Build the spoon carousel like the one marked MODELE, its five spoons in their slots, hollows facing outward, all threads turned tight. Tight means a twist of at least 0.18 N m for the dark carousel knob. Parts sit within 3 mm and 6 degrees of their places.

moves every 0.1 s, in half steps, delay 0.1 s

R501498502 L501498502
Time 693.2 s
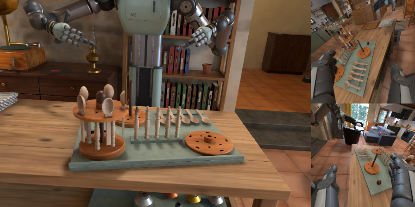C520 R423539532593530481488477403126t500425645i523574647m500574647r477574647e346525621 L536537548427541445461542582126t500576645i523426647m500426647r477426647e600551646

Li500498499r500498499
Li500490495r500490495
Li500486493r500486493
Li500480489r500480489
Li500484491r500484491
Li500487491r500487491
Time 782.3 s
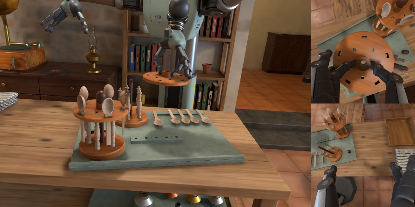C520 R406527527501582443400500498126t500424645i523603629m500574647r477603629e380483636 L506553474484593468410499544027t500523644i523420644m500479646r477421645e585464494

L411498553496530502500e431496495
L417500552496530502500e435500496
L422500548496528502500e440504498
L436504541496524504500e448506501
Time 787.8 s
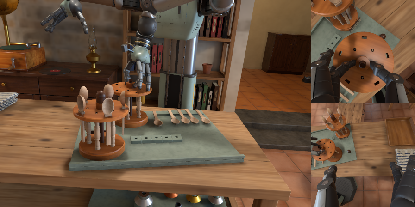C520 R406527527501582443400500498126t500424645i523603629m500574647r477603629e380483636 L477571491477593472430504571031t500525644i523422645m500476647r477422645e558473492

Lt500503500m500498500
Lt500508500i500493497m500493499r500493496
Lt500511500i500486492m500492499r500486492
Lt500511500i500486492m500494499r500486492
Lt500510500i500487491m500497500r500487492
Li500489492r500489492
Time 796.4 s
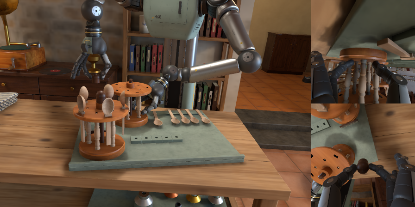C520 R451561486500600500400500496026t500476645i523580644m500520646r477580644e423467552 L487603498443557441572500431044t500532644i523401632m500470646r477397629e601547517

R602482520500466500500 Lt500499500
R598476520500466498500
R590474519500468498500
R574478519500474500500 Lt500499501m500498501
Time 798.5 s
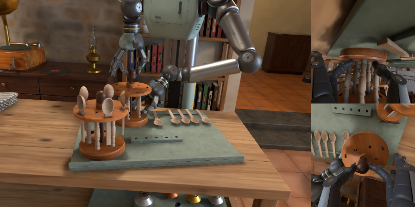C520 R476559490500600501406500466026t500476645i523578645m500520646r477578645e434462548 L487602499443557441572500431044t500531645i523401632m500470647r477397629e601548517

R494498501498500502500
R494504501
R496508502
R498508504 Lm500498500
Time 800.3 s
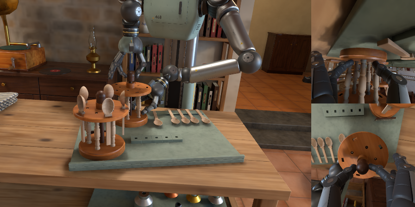C520 R475562490499600500400499508026t500476645i523578645m500519646r477578645e433466547 L487602499443557441572500431044t500532645i523401632m500470647r477397629e601548517

R496500504500604500500e498502500 L502504502
R496498504500604500500e500500500
R496498504502604500500e502498500
R498500502502604500500e500502500 Lm500500499
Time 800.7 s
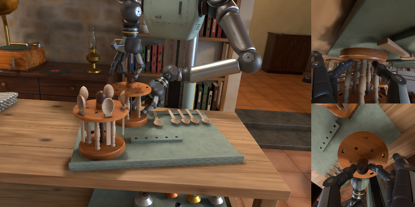C520 R475562490499600500436499577026t500476645i523578645m500519646r477578645e433466547 L487602499443557441572500430044t500531645i523401632m500469647r477397629e601548517

R498500502500604500500e498504500 Lt500502500
R498498502500604500500e502504498 Lm500501499
R498498502502604500500e504502498
R498500502502604500500e498504500
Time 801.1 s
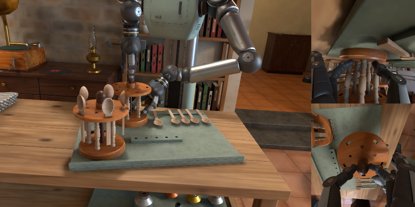C520 R475562490499600500509500600026t500476644i523578645m500519646r477578645e433466547 L487602498443557441572499431044t500531645i523401632m500470646r477397629e601548517

R498500502500606500500e502498500
R496498502500606500500
R496498502502604500500e502502498 L500506504
R496500502502604500500e506498497 Lm500500501
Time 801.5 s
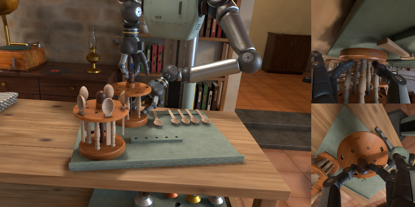C520 R475562490499600500578500563026t500477644i523578645m500520646r477578645e433467547 L487602498443557441572499431044t500532645i523401632m500470646r477397629e601548517

R498500502502604502500e506496499
R498498502500604502500e504504498
R496500502500604500500e500506498 L502504502
R496500502500606500500e502498500
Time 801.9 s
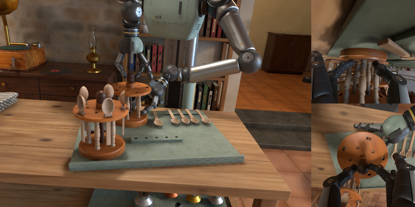C520 R475562490499600500600501499025t500477644i523578645m500520646r477578645e433467547 L487602499443557441572500430044t500532645i523401632m500470647r477397629e601548517

R496498502502604500500e504502498
R498498502502604500500e502504498
R496500500502604500500e502504498
R496500502500604500500e502502498 Lm500499500
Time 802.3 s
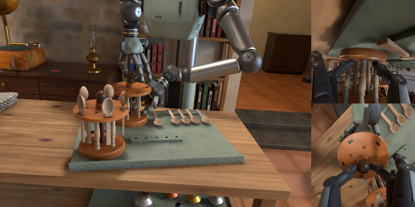C520 R475562490499600500569501427025t500478644i523578645m500521646r477578645e433467546 L487602499443557441572500431044t500532645i523401632m500470647r477397629e601548517

R496498502500604502500e500502500
R496498502502604500500e502504498
R496500502502604500500e502506498
R494500503502604500500
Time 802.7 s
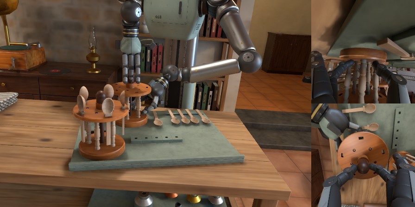C520 R475562490499600500497500400025t500478644i523578645m500520646r477578645e433467546 L487602498443557441572500431044t500532645i523401632m500470647r477397629e601548517

R494498503502598500500
R494500503500560500500e496512498
R496500502500520500500
hold
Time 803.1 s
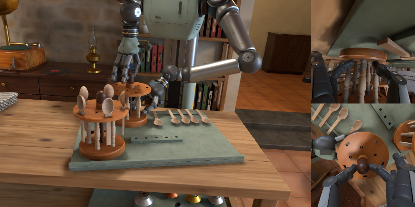C520 R475562490499600500452499412025t500477644i523578645m500520646r477578645e432470546 L487602498443557441572500431044t500532645i523401632m500470647r477397629e601548517

R496498502500500500500
hold
Rt500508498m500489497 L500506504
Rt500503499m500496499
Rt500499500m500501500 Lt500501500
L500504504
Rt500499500m500501500
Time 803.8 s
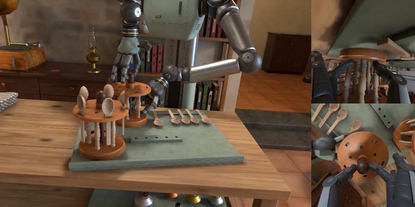C520 R475562490499600500452499412029t500475645i523578645m500521646r477578645e432470546 L487602498443557441572500431045t500532645i523401632m500470647r477397629e601548517

Rm500501500
Rt500498500m500503500 L502504504m500499500
Rt500495500i500508496m500506500r500508496
Rt500494500i500514492r500514492
Ri500516491m500504500r500516491
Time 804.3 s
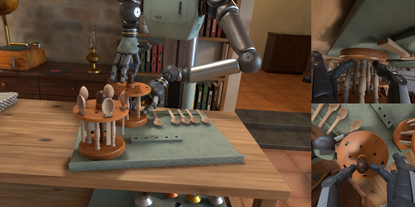C520 R475562490499600500452499412037t500471645i523584642m500526646r477584642e432470546 L487602498443557441572500431045t500532645i523401632m500470646r477397629e601548517

Rt500498500i500515490r500515490
Ri500512491m500501500r500512491
R500500504500492500500t500501500 Lt500500501
R500498504500452500500i500505495r500505495 Lt500499500
